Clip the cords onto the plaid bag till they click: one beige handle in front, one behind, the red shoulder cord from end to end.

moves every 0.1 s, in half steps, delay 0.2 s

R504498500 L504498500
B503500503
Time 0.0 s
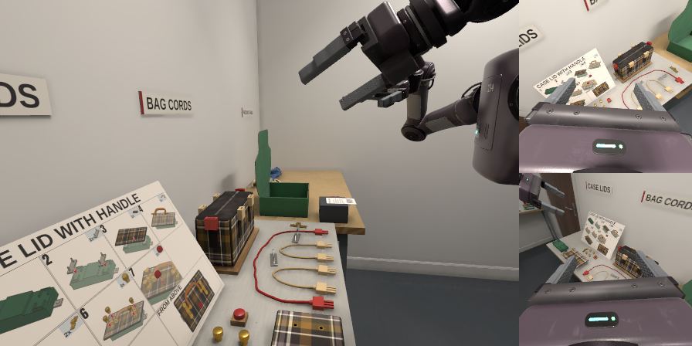C512 R571493445418529451446488583110e659516530 L528492365429550550568531566110e636477287

B512500510
R500500502 B523501520
B534502530
L490504505 B542502537
B548503541
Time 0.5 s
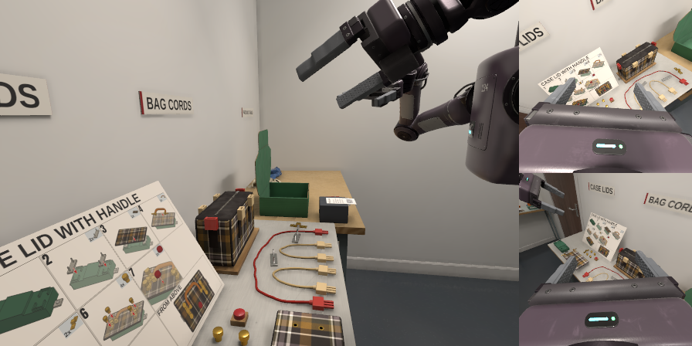C512 R562493443421529446441487580110e643516533 L523491361426549546564532570110e634477289

B550503542
B548503541
B543503538
B537502533
B529501526
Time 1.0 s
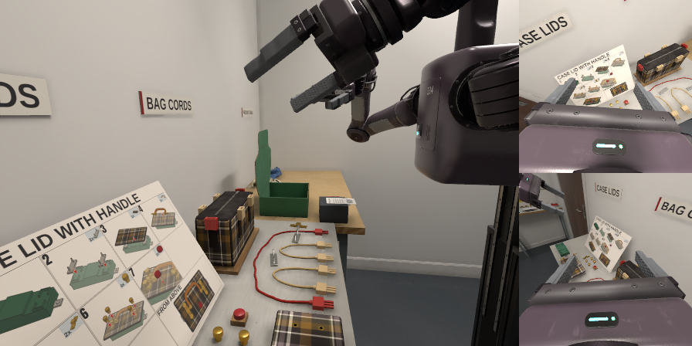C512 R530493436430530435429488570110e598516537 L504492349420550534553531579110e628477295

B518501517
B507501507
hold
hold
hold
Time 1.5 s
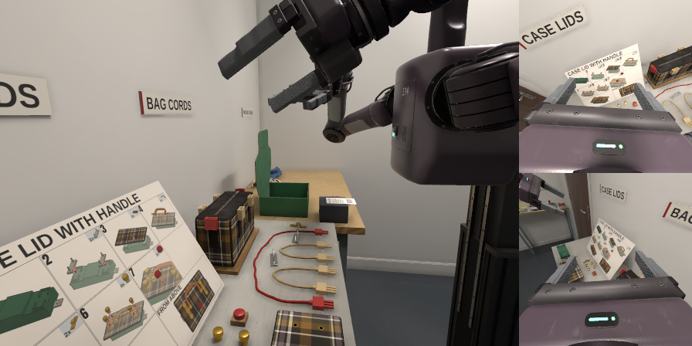C512 R521493432434530431426488566110e583516537 L500492343418550529548531582110e627477297

hold
hold
hold
hold
hold
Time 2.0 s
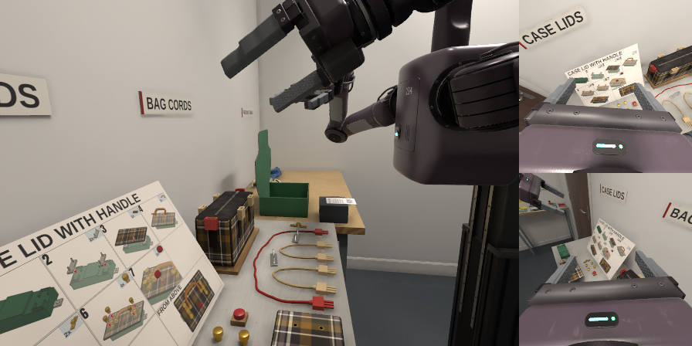C512 R521493432434530431426488566110e583516537 L500492343418550529548531582110e626477297

hold
R506512501499500492460 L501510504507502497460
R508530499499498480460 L499526508515504492460
R514552498500498465460 L496548512527508484460
R521572497500498451500 L497568520536510476460
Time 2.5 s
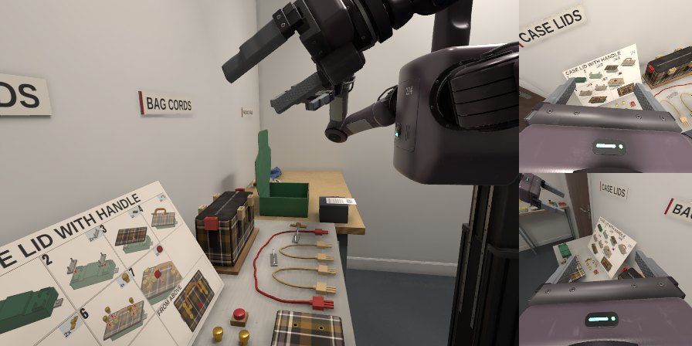C512 R522496432437534430425494565110e583516537 L500495344420550533550525583105e625478297

R525584496501500441500 L497582528536510467460
R527588496504502438460e480480497 L500590535532510463470
R529590497506504438464e485460504 L503592541525510459500
R531588499508506438500e485454504 L507590546515508458500
R532586501512508439500e476456496 L512590549505506454500
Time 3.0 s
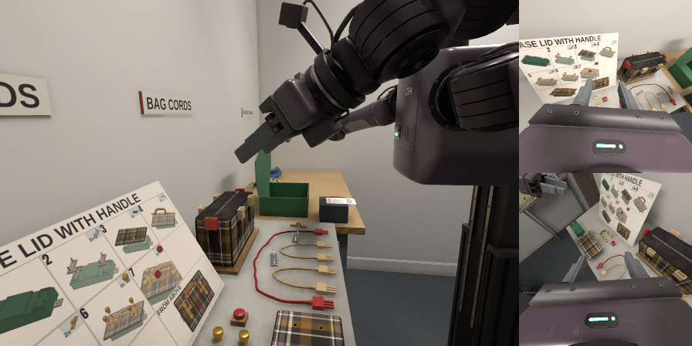C512 R528519430463563432433532567070e579512536 L499518352442558557559482579046e614480292

R532586501516510442500e469460489 L518588550500506453500
R530586501518514442500e461462479 L521584548493504454500
R530588503522516441500e454456472 L525580545487502453500
R530586503526516443500e449456463 L530572541483502455500
R530584503527516448500e446462457 L533564536479500458500
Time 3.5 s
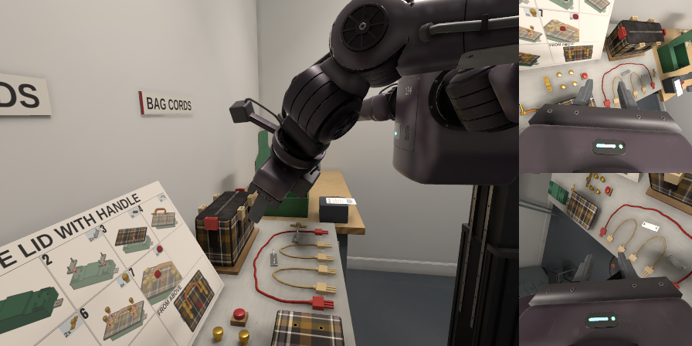C512 R536544430499584446467551579046e570500532 L503542365476578557548458577046e587486289

R530582505530516450500e444462446 L538554529476500462500
R530580505534516451500e440462433 L539544521473500465500
R528576505535516457500e443468426 L534530514478500474500e430524531
R523572506535516461500e446476420 L527520508483498481500e454484519
R521568506534514463500e451488415 L524514504484498485500e464468520
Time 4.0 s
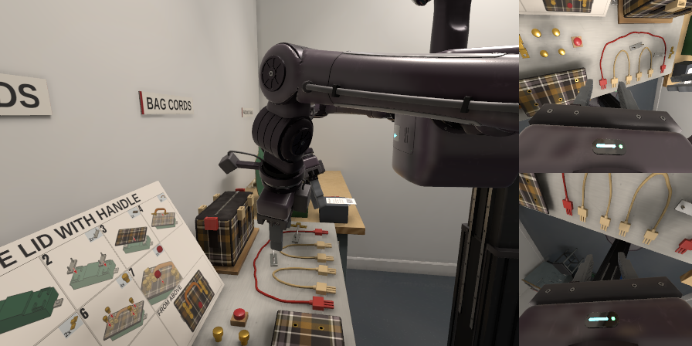C512 R543567431535589470502532595046e555490516 L512557372505592540534461586046e562500295

R519566505536514467500e457500406 L524514502484500487500e465472518
R515550505528510476500e468500422 L524510502484500487500e467468519
R510530504518506487500e480500450 L528510501482498485500e467464519
R506514503509504493500e490502472 L537510498478498484500e466454525
L544508493472498483500e463446530
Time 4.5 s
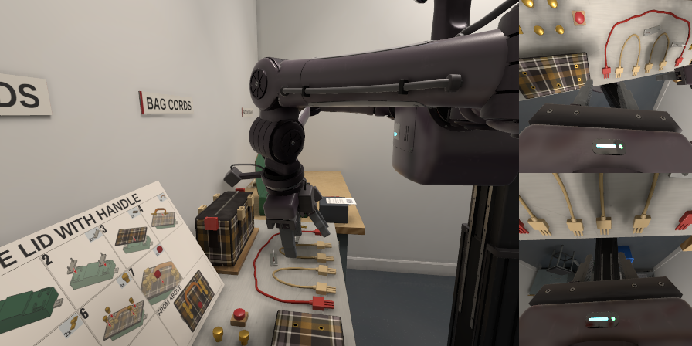C512 R546582432555582489518501598046e545489496 L518561372518595525528471592046e554491300

L551504486468496485500e463440539
L556502479464496484500e465434543
L551500476468496487500e471444540
L535498481477496492500e481462529
L522496489488498496500e489482520
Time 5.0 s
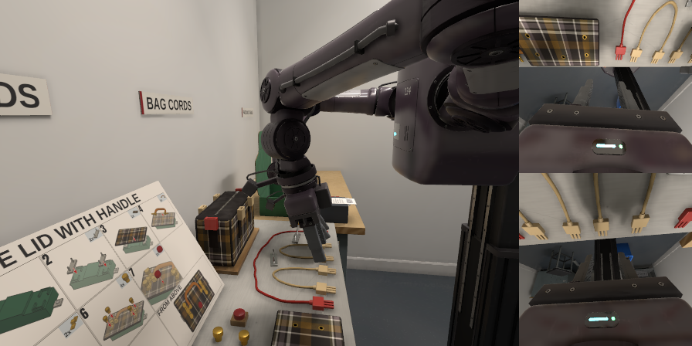C512 R547583432556582489519500598046e544489495 L531562368531595498522495597046e545475309

L511498498496500497500e494492509
L504498501
hold
hold
R504500503
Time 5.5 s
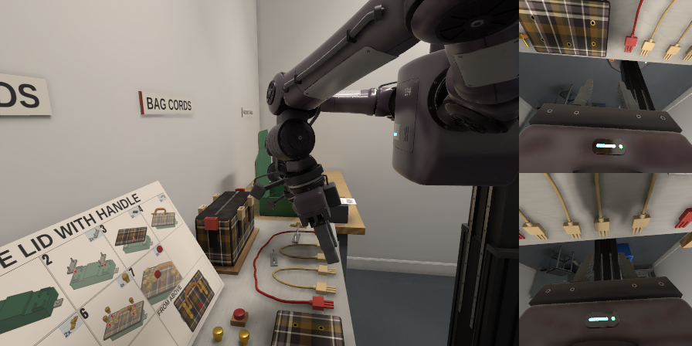C512 R547583432556582489518500598046e544489495 L533562366534594493521500598046e545472311

hold
R505500505 L506498503
R505500505
hold
hold
R500508500500500500496
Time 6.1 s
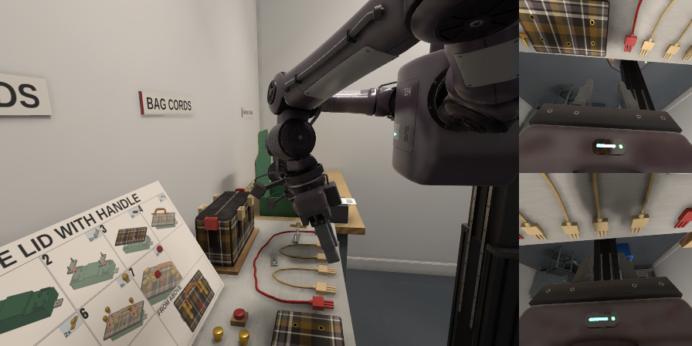C512 R547583432556582489518500598046e544489495 L534562366534594493521500598046e545472311

R498518500
R496532501
R492544501
R490550500
R492548499
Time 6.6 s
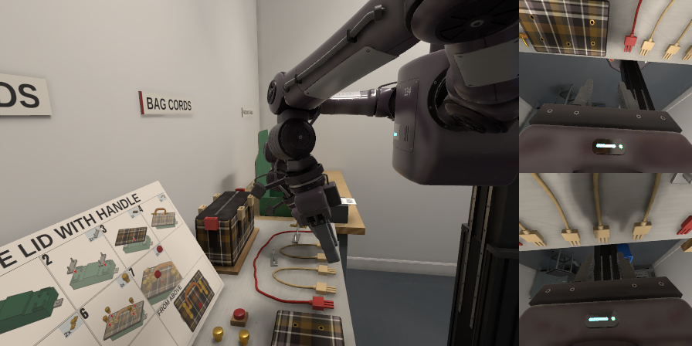C512 R546590432557582490518500598042e543493493 L534562366534594493521500598046e545472311

R496538499
R498528502 L504498503
R500518502
R502510502
R502504502
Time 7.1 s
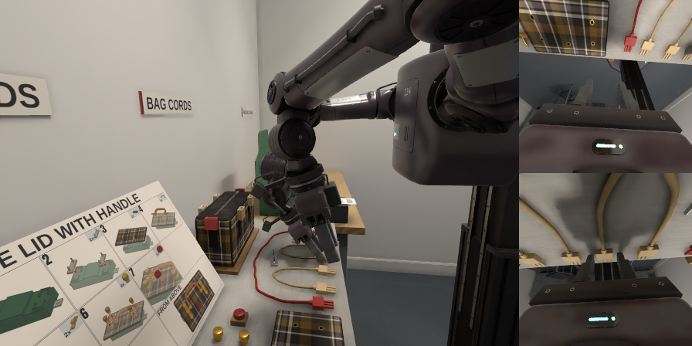C512 R544600432557582490518500598042e543499489 L534562366534594493521500598046e545472311

hold
hold
R502500500500500500460
R502500500500500500460
R504498501500500500460
hold
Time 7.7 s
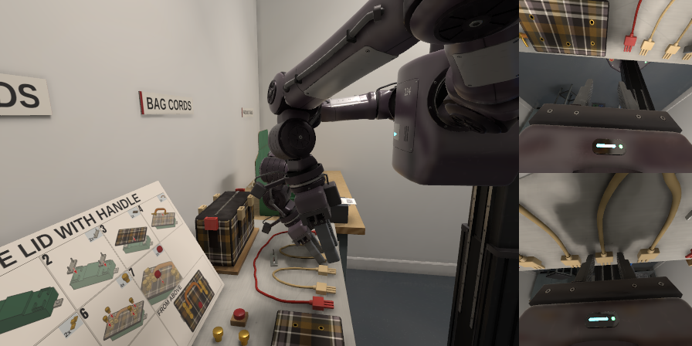C512 R544601432556582490518500598042e543499488 L534562366534594493521500598046e545472311

hold
R502500502500500500490
R502500502500500500490
R502500502500500500490
hold
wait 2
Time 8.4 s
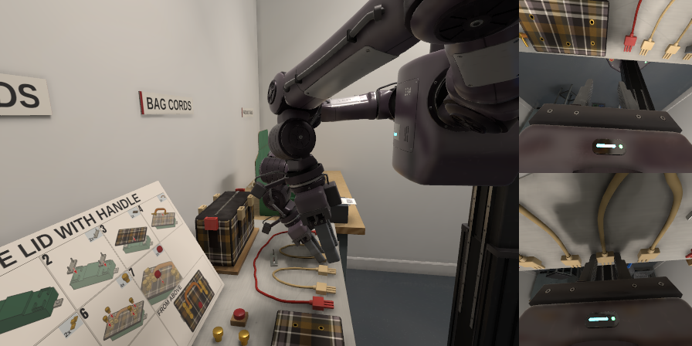C512 R544600432557582490518500598031e543499488 L534562366534594493521500598046e545472311

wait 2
R502492500501502506500
R502480500502502511500
R502462502503500519500
R500444502505500529500
R500426502508500538500
R498414502509500544500e516424527
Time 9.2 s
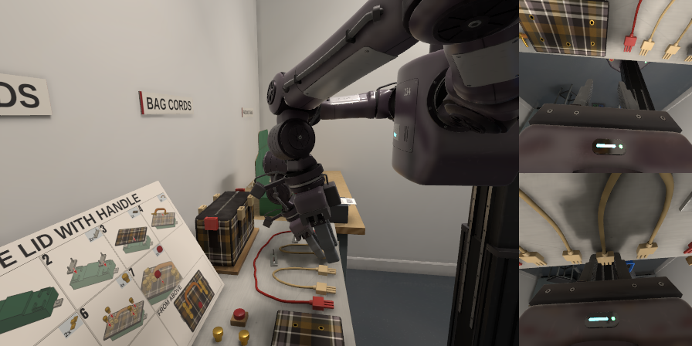C512 R543595432547588491519500598031e544493495 L533562366534594493521500598046e545472311

R493408503510500548500
R487404506510500550500
R476404510510500550500e527408498
R465406515510500550500e535396485
R450412520512500551500e540400478
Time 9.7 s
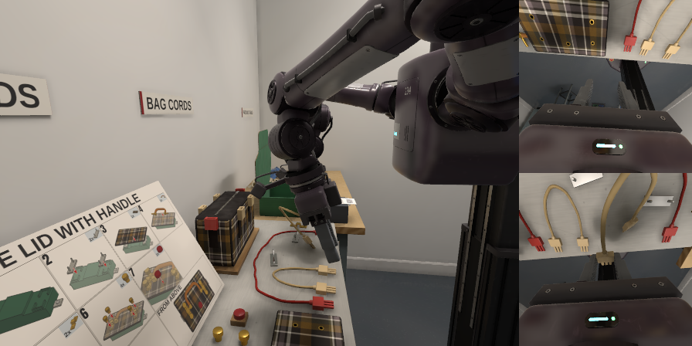C512 R540570432504600499520500598031e550470500 L534562366534594493521500598046e544472311

R437418524512500551500e542412477
R424428528510500548500e535436483
R414440530510500550500e523462485
R406452529510500550500e511478482
R402460527510500550500e502490478
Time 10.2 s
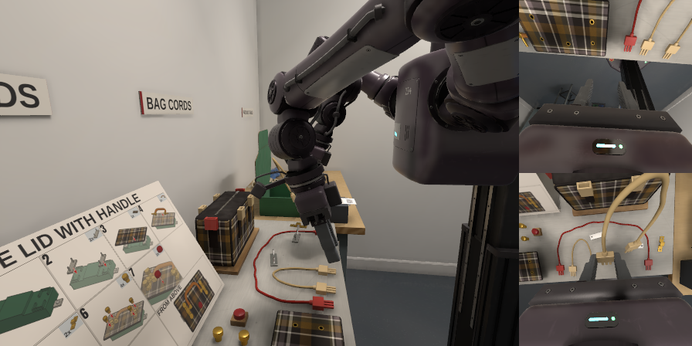C512 R523548438457590509520499598031e560449495 L534562366534594493521500598046e544472311

R400468526508500548500e492500476
R403476525507500544500e485508477
R411488522505500533500e479522491
R422502520505500521500e475534504
R443518513
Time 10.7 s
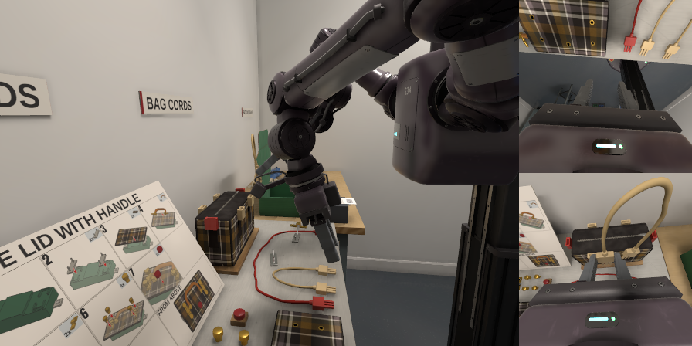C512 R495539445423562516520500598031e558449490 L534562366534594493521500598046e544472311

R467532505
R489538494
R502540488
R511532480
R517526472
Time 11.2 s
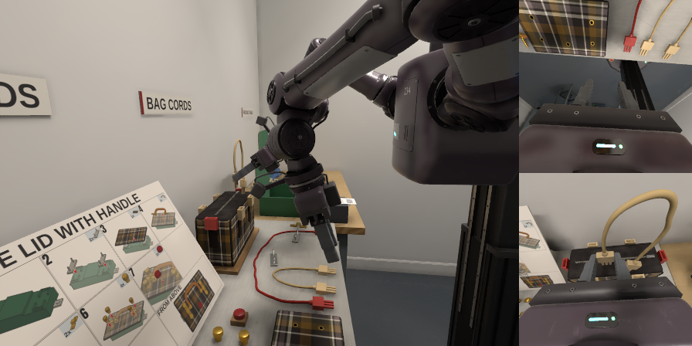C512 R484546446420557517520500598031e553456488 L534562366534594493521500598046e545472311

R519520469
R519516469
R516510476
R510506486
R507502495
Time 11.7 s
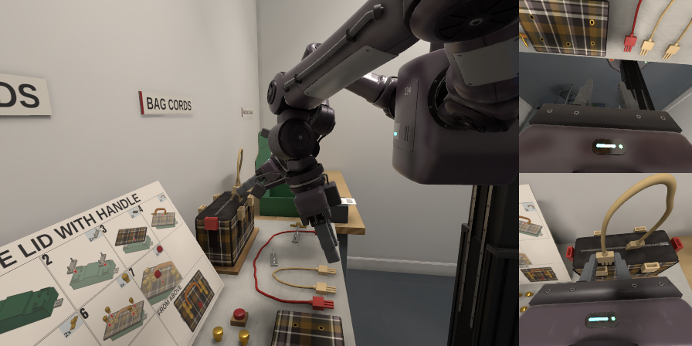C512 R487552438420557517520500598031e549461480 L534562366534594493521500598046e544472311

hold
hold
R502498500
hold
R500504498500500502500
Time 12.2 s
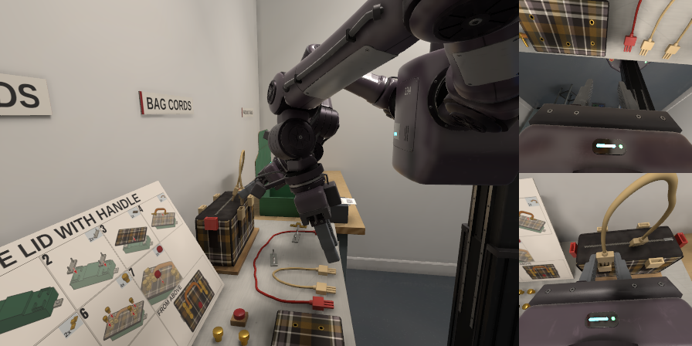C512 R488553437420557517520500598031e548461479 L534562366534594493521500598046e544472311

R497510495
R499514496
R500516498
R502516500
R504518503
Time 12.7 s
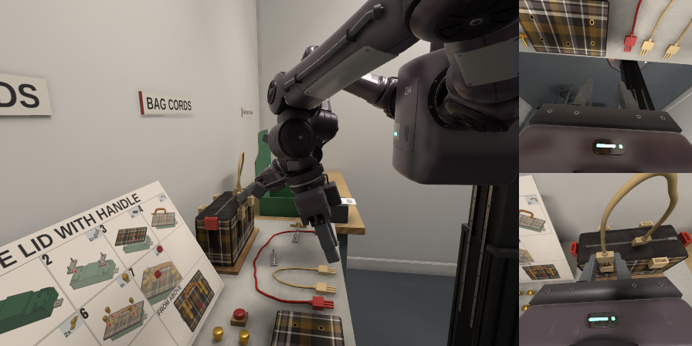C512 R487556436419557517520500598031e547464477 L534562366534594493521500598046e544472311

R504520503
R502524502e495510491
R502524500498500498500
R502528502
R502532502
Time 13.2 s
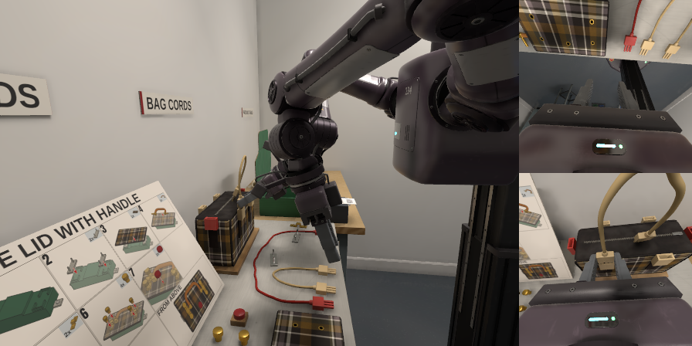C512 R487559435418555517520500598031e546466475 L534562366533594493521500598046e544472311

R502532502
hold
hold
hold
R502514500499500496500
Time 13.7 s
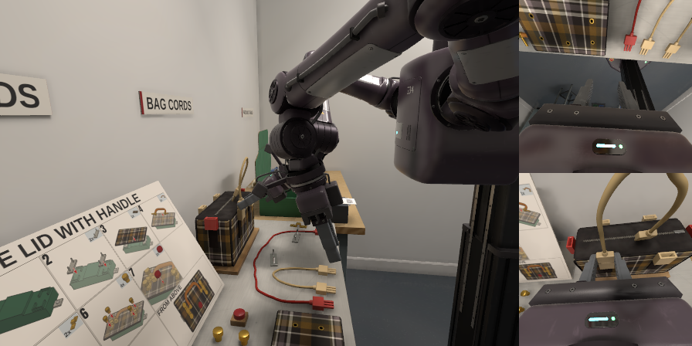C512 R487561436417554517520500598031e546468474 L534562366533594493521500598046e544472311

R502502500500500500523
R502498500
hold
hold
hold
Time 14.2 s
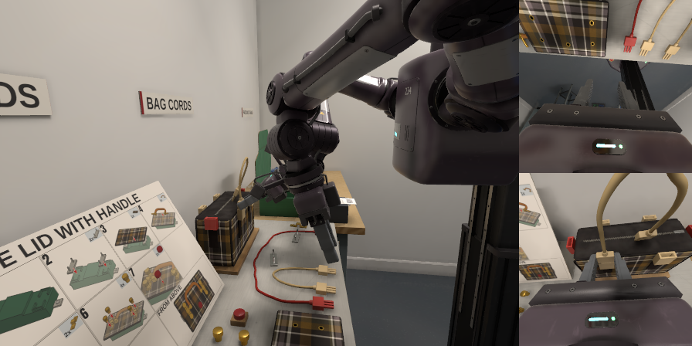C512 R487561436417554517520500598031e546467474 L533562366534594493521500598046e544472311

hold
hold
R512496502500500502500
R520492503
R530486505500500502500
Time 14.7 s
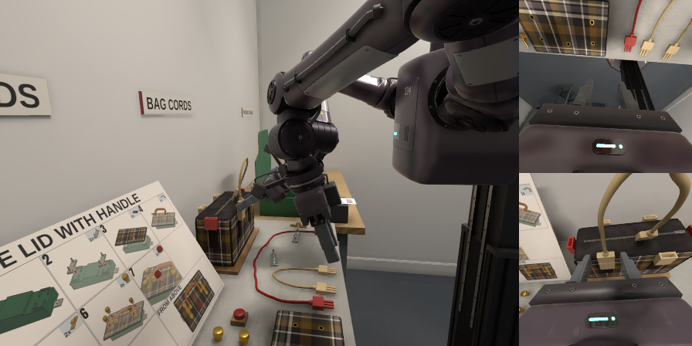C512 R487560435417554517520500598054e546467474 L534562366534594493521500598046e544472311

R537482510501500504500
R529484523502498511500
R514486539503496517500
R499488553505496521500
R491490557506496523500e500502498
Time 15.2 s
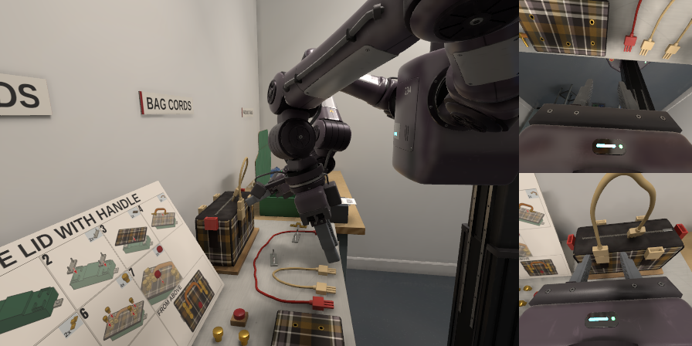C512 R494557439414548516519501598054e546465474 L534562366534594493521500598046e544472311

R487492557506496523500
R486492550507496521500
R484498538505496517500
R478502525502498511500
R473504514501500506500e498506512
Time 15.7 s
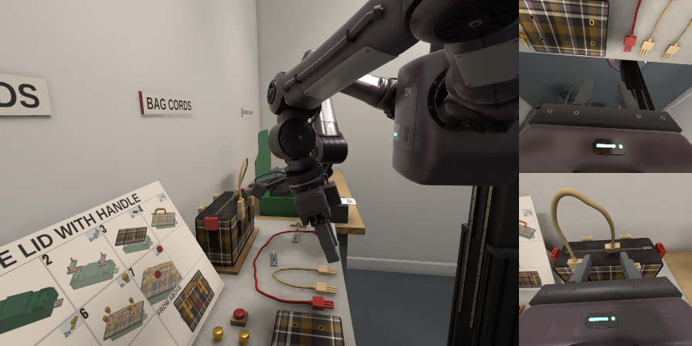C512 R490555453405529514515498599054e546468474 L534562366534594493521500598046e545472311

R475504506501500504500e497508520
R483504503e499506518
R491502505500500502500e500502512
R498500502e501498506
hold
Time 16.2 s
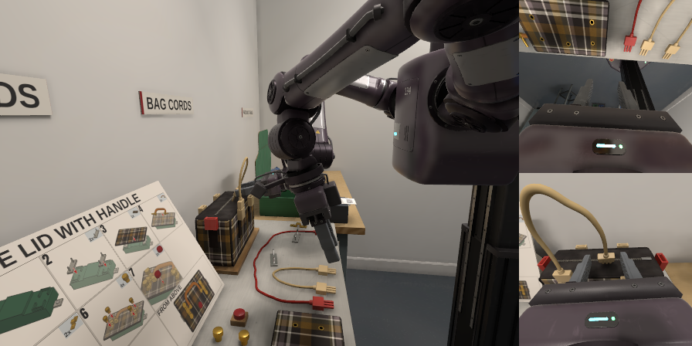C512 R483556456404524514514498599054e545470479 L534562366534594493521500598046e544472311

hold
R504500501500500500460
R504500501500500500460
R504500501500500500460e499506508
R506500501500500500460e500502512
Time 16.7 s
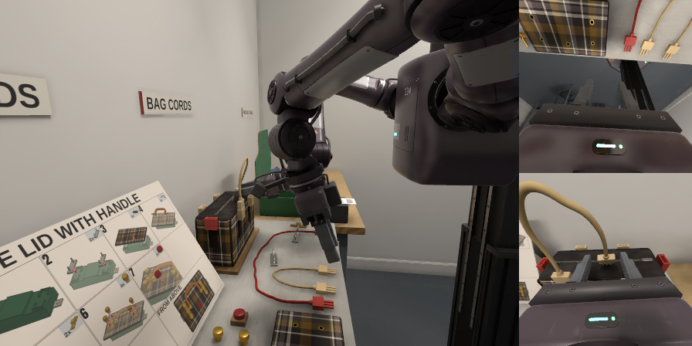C512 R483556456404524514514498599052e545470479 L534562366534594493521500598046e545472311

R504500503500500500463
hold
R504498501
hold
hold
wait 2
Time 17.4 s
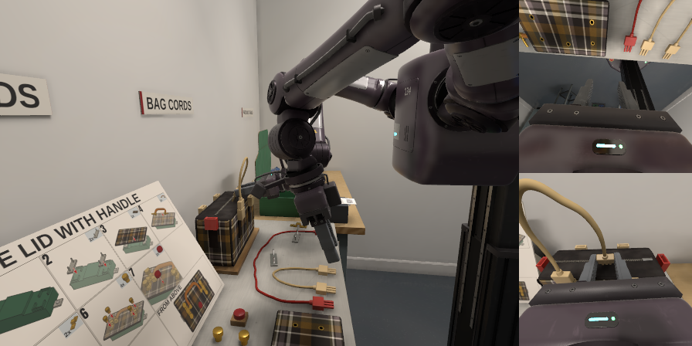C512 R483556456404524514514498599031e545470481 L534562366534594493521500598046e544472311

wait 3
R504498501
R504498499
hold
R504498501
hold
hold
R506492503
R507484505498500498500e508482513
R507476505497500493500e516468529
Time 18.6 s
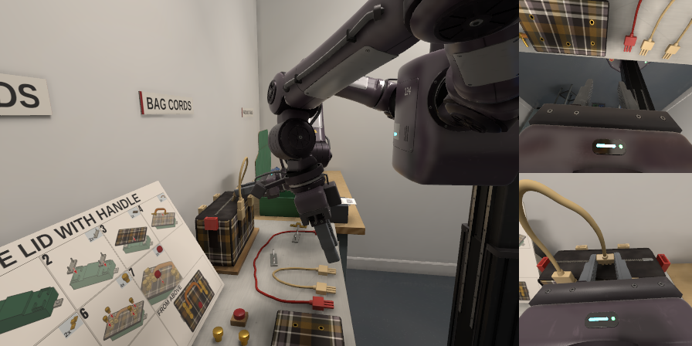C512 R483555456404524514514498599031e545470481 L534562366534594493521500598046e545472311

R509472508498502489500e522462538
R512480514497502483500e529458545
R517490519496502477500e534460554
R519500521495502471500e534472562
R520506524493502468500e535484569
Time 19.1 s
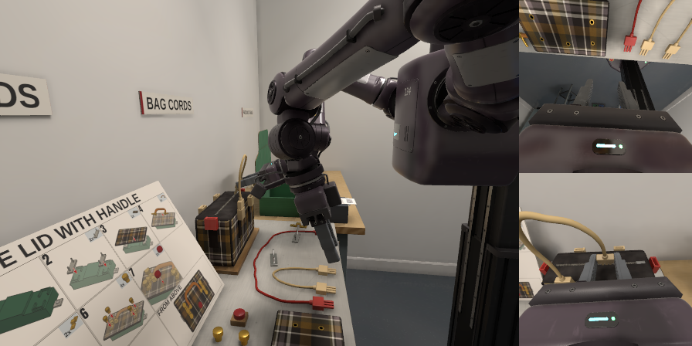C512 R485550459408537515515499599031e552461493 L534562366534594493521500598046e545472311

R522506526493502468500e535498573
R520506526493504468500e531508568
R517506519494502475500e524514551
R514504514497502483500e515512533
R509500508497502491500e507508517
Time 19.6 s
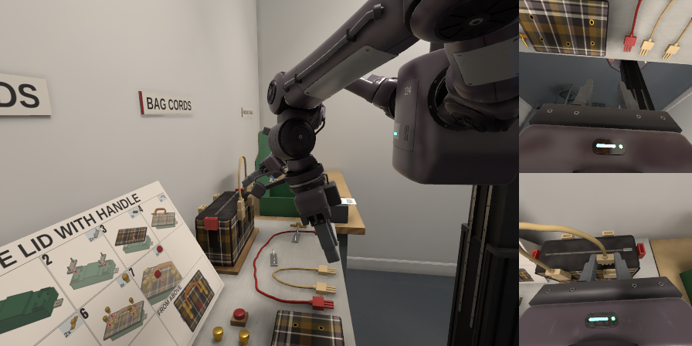C512 R490552465423562514517500598031e561460511 L534562367534594493521500598046e545472311

hold
hold
R502500500500500500500
hold
R508504499500500498500
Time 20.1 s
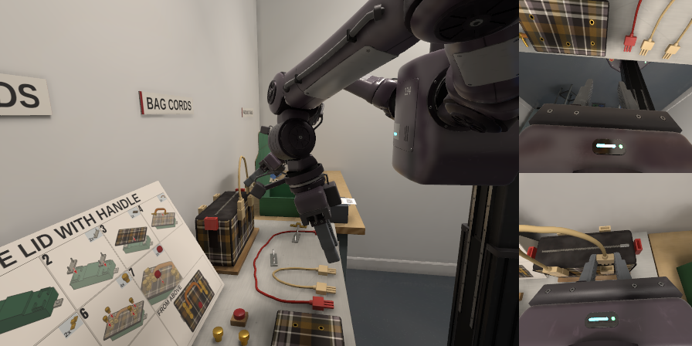C512 R490553466426566514518500598031e562461513 L534562366534594493521500598046e545472311

R512510498
R512514498502498498500
R508516499
R506518501
R504518503e493524507
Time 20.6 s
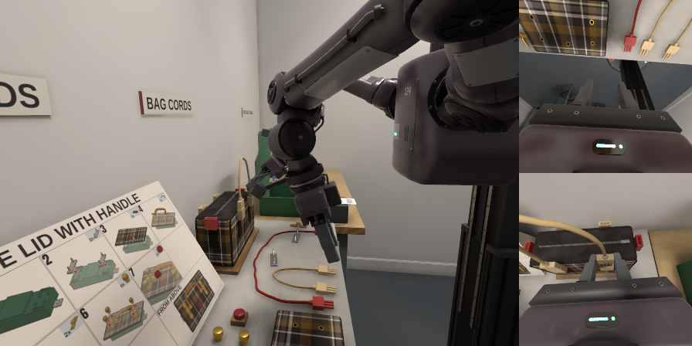C512 R492556465427567514517498599031e560462512 L534562366534594493521500598046e545472311

R502520502e492532513
R502522502e492530511
R502524502
R502530502
R502530502
